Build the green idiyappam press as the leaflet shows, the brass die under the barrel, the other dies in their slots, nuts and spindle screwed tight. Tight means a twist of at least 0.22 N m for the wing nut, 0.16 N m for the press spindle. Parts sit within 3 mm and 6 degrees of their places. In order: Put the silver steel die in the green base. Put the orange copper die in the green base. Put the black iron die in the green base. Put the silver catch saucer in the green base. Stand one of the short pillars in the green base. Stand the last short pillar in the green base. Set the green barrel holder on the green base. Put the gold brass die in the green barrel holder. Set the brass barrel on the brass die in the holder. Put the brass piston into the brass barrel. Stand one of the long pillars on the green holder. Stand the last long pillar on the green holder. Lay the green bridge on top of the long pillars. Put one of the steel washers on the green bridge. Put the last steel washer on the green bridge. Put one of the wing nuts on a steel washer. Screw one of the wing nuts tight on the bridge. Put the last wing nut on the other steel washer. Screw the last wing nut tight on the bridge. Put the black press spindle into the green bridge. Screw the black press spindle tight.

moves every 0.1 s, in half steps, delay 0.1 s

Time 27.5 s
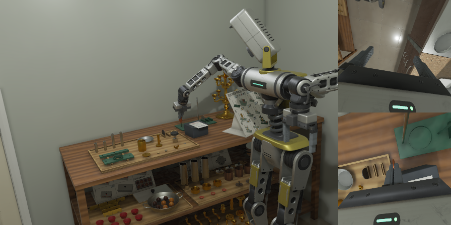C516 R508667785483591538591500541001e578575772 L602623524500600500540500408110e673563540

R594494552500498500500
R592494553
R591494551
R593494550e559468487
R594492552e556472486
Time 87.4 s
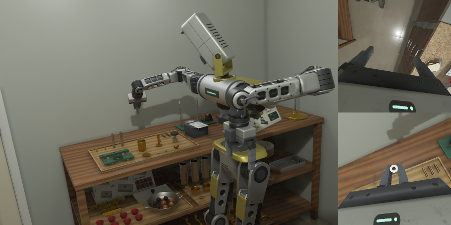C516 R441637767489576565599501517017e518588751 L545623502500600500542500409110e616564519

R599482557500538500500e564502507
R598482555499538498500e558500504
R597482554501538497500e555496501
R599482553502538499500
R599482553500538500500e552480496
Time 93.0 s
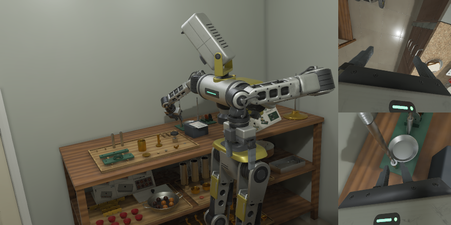C516 R500676801536576554583500445030e539596752 L546623502500600500542500409110e616564519

R431486414497478499540e483494502
R429492410496476500540e474500502
R428494409496474500514e465500502
R428494409496474500500e458502501
R429492410497474499500e451500501
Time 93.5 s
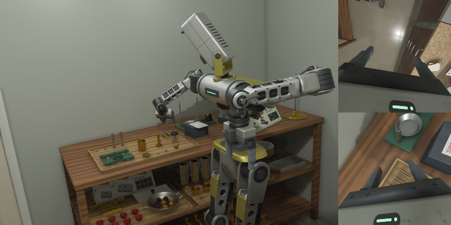C516 R482673777523577559594498465073e532595752 L546623502500600500542500409110e616564519

R429492410496474502500e447502498
R428494409496474500500e439502495
R427494410496472500500
R427494410496470500500
R428494409496470500500
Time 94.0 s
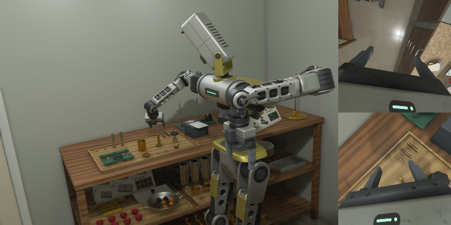C516 R462671753507579561600498490073e515595751 L545623502500600500542500409110e616564519

R427494407496470500500
R427494407496470502500
R427496407496472502500
R430496408496474500500
R430498408496476500500
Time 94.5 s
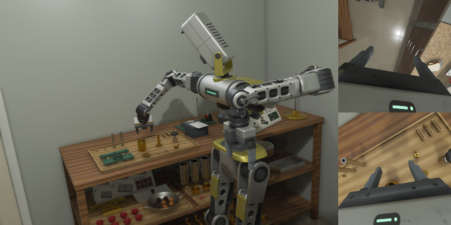C516 R443669728491581558599499517073e493592742 L546623502500600500542500409110e616564519

R427500407496478500500
R429502406497480499500
R430502408498482501500
R430504408498486501500
R432506407498488501500
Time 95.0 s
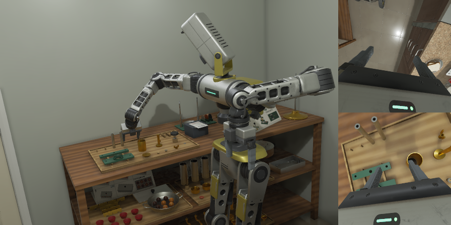C516 R424670703482582554594499533073e472591725 L546623502500600500542500409110e616564519

R432508407498488501500
R436508414498488501500
R452516437498492501500e466510434
R471522461498496501500e482508455
R487516484498498501500e493506481
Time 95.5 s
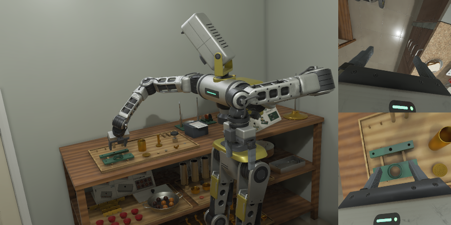C516 R410674684478583552591499541073e461594706 L545623502500600500542500409110e616564519

hold
hold
hold
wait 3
R501502502
hold
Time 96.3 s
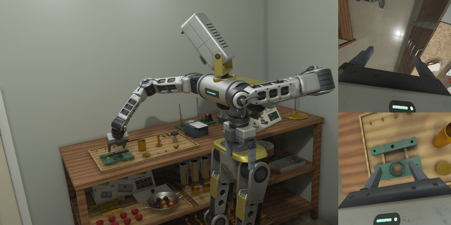C516 R410674684477583551591500541073e461594706 L546623502500600500542500409110e616564519

hold
hold
R499518503
R499538503
R499542503
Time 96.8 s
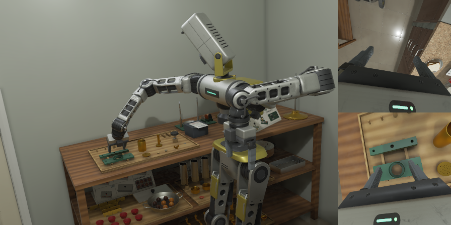C516 R410678684477583551591500541073e461596705 L546623502500600500542500409110e616564519

R501534502
R503530501
R500524500
R500514500
R500504500
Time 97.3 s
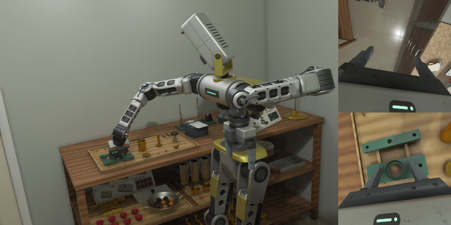C516 R410686684477583551591500541073e461600703 L545623502500600500542500409110e616564519

hold
R500500500500500500474
hold
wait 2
R500496500
R500476500
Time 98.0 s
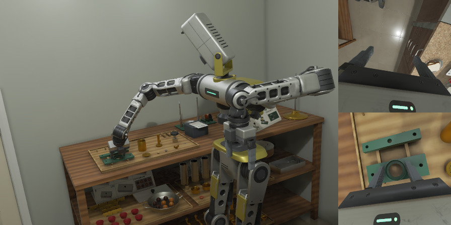C516 R410686684477583551591500541058e461600703 L545623502500600500542500409110e616564519

R500452500
R499440498
R501446497
R499466498
hold
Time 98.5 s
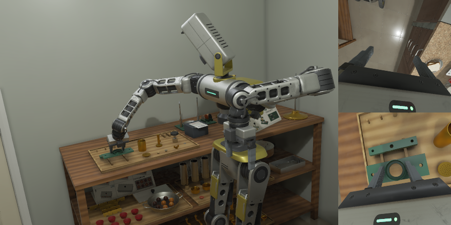C516 R410675684477583551591500541058e462595707 L545623502500600500542500409110e616564519

hold
R515488524
R533478551e523480553
R546470576e542476577 Le500498500
R552466584e552478588
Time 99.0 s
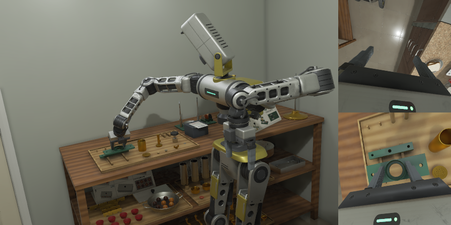C516 R414672691477583551591500541058e467592717 L545623502500600500542500409110e616564519

R554462587e565486588
R555464586e576498587
R554464587e585502582
R554464587
R554464587
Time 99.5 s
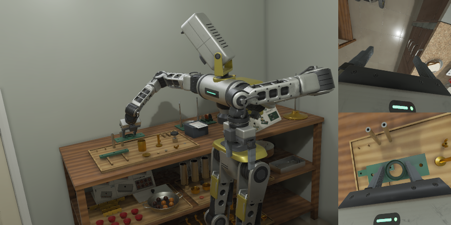C516 R428663715477583550591500541058e488591739 L545623502500600500542500409110e616564519

R553464585
R554464587
R554464587500500500500e611524537
R554464587e610528527
R553464585e605526516
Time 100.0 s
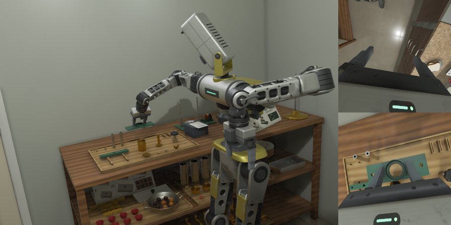C516 R443654738477583550591500542058e517596751 L545623502500600500542500409110e616564519

R554464587
R554464587
R554464587
R553464585
R553464585500500500500e571506489
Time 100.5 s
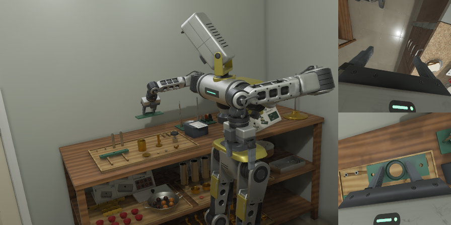C516 R457645762477584550591500542058e542598751 L545623502500600500542500409110e616564519

R551464582e561508487
R541472567
R528480546
R515488524
hold
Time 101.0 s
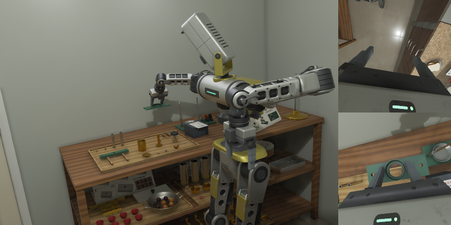C516 R467639779477584550591500542058e552599748 L545623502500600500542500409110e616564519

hold
R501496497
B499500500
B493500500
B482500500
B468500501
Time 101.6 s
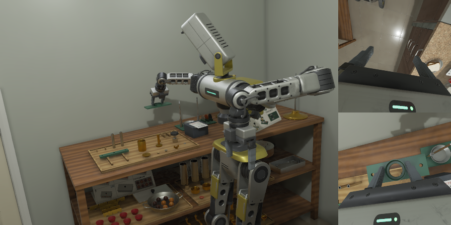C516 R469638780477584550591500542058e555599750 L547623503500600500542500409110e619564520

B456500501
B447500501
B440500501
B436500501
B435500501
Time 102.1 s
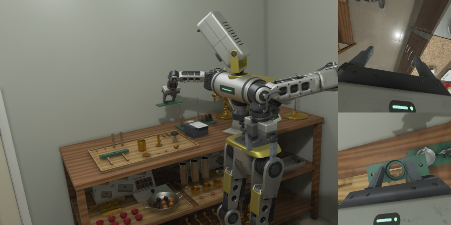C516 R492638791477584550591500542058e580599762 L571623514500600500542500409110e645564532

B438500501
B443500501
B450500500
B460500500
B472500500
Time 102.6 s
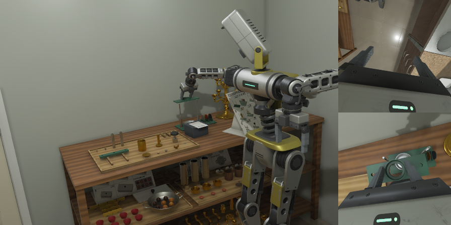C516 R521638803477584550591500542058e607599774 L600623527500600500542500409110e671564545

B485500501
hold
hold
hold
hold
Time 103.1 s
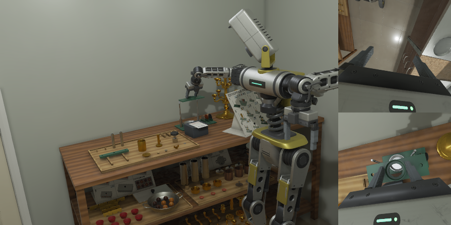C516 R525638805477584550591500542058e610599775 L605623529500600500542500409110e675564546

hold
hold
hold
R491496518
R481494539503500501500
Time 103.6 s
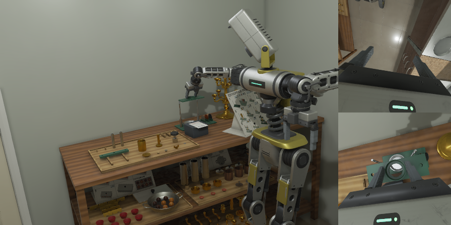C516 R524638807477584550591500542058e609599776 L605623529500600500542500409110e675564546

R475494548
R477494543504502503500
R487500527
R496506509
R500508500e496506500
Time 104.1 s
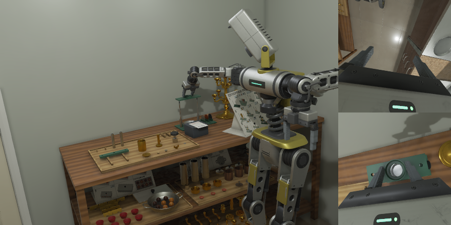C516 R520639816476582551591500541058e604598777 L605623529500600500542500409110e675564546

R499506498e496506500
R500506500e502506499
R502504499
R502502499
hold
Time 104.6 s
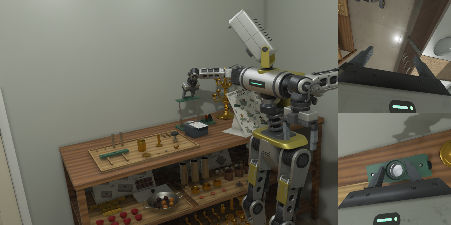C516 R520641816476582551591500542058e604599777 L605623529500600500542500409110e675564546

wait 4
R500494496
hold
hold
hold
R500506500
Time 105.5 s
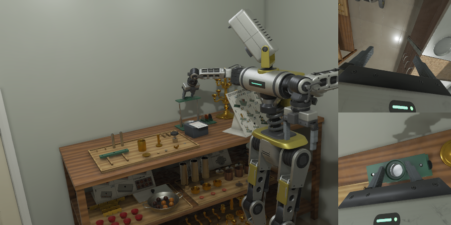C516 R520641816476582551591500542058e604599777 L605623529500600500542500409110e675564546

R500516500
R500520500
R502518499499500498500
R502508499
hold
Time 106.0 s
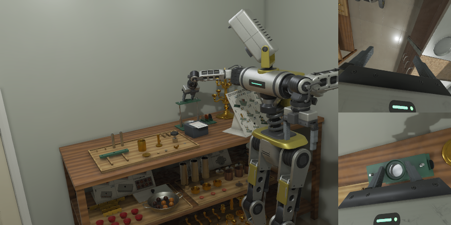C516 R520646816477583551591500541058e604599777 L605623529500600500542500409110e675564546

hold
R501526497
R500558500e499514498
R500578500e496522497
R499580498e490522498
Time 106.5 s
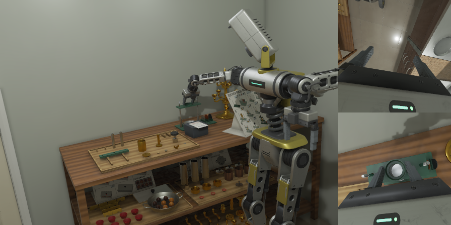C516 R520657816477583551591500542058e603602777 L605623529500600500542500409110e675564546

R501576497e490520498
R501566497
R502546499
R502524499
R501508497
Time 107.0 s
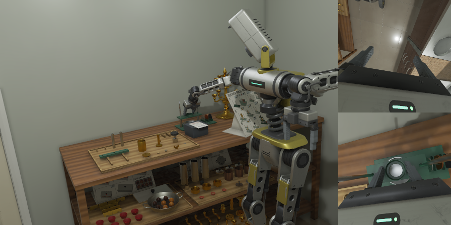C516 R520673816477583551591500541058e600606776 L605623529500600500542500409110e675564546

hold
hold
hold
R500500500500500500510
hold
hold
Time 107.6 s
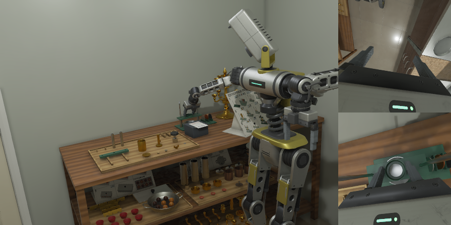C516 R519673816477583551591500541068e600606776 L605623529500600500542500409110e675564546

hold
R503496496
R507476483
R512458465
R502462436500498500500e517492498
R485478411497496499496e496502500
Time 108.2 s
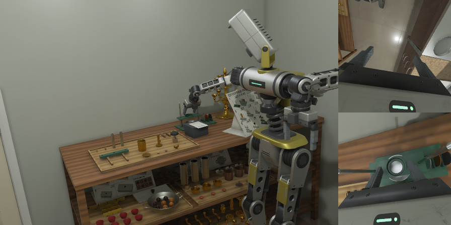C516 R521667811476583551591500542068e604604776 L605623529500600500542500409110e675564546

R471490398497494499500e475504504
R468496393e461502506
R468498393499496498500e450500507
R468498393496494497500e440500506
R467498394496494497500e427486506
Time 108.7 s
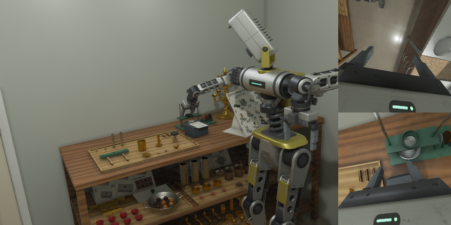C516 R513665783475583549589500546064e593604777 L605623529500600500542500409110e675564546

R466498396496494497500e411462505
R461498396496494497500e394450498
R457500396496494497500e385456486
R450498397496494497500
R446498402496492497500
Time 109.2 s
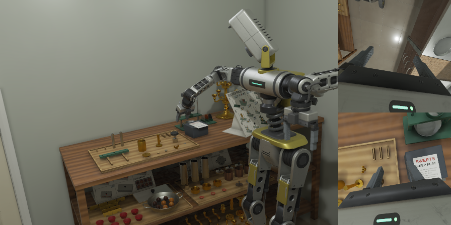C516 R503664755474585546586499551064e565594775 L605623529500600500542500409110e675564546

R444498403496492497500
R443498405495492498500
R441498404496492500500
R439498405497492499500
R435502407496492497500
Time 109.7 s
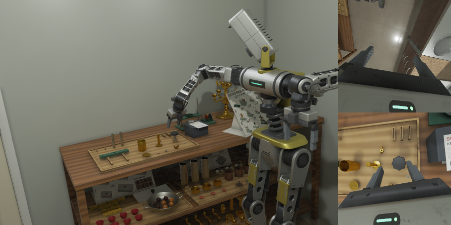C516 R488664730472587541583500556064e539589760 L605623529500600500542500409110e675564546

R434508413496492497500e426490419
R427512418496494500500e433494415
R423518422496494500500e440502412
R418526431497494499500e448514410
R415530438e455520406
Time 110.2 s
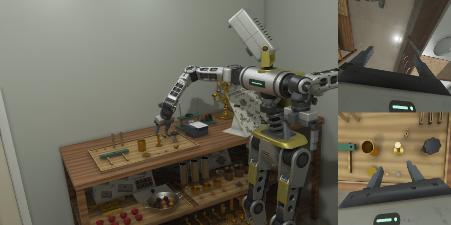C516 R468667707472588537579500561064e521589737 L605623529500600500542500409110e675564546

R412532441498496501500
R417532446498496501500
R441534463498496501500
R465534480
R484520495
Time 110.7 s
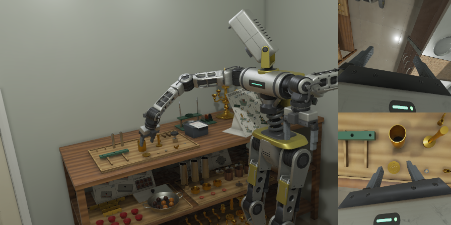C516 R449676694471589535578500563064e515597715 L605623529500600500542500409110e675564546

hold
R499500503
hold
hold
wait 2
R499502503
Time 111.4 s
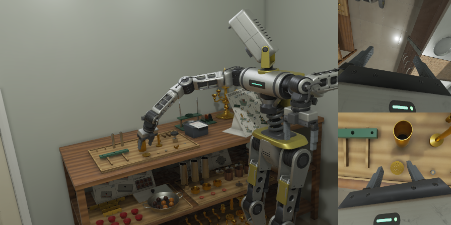C516 R448678693471589535577500563064e515598715 L605623529500600500542500409110e675564546

hold
hold
hold
R500520500
R503540501
R502544499
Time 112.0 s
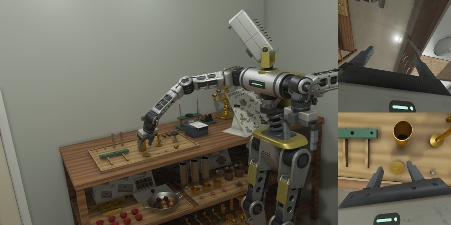C516 R448681694471589535577500563064e515601714 L605623529500600500542500409110e675564546

R500534500
R500528500
R500524500
R500514500
hold
